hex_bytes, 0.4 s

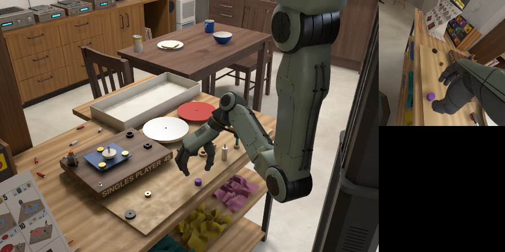R 26 787 1019, -1 100 0, -97 -1 -25, 57, tips 20 18 149, 31 94 150, 8 94 150, -13 48 79. Base. Camera 869, 0 52 86, 100 0 0

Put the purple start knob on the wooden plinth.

81F7C48418038017D3809800800800800800800800800800800800800800800800
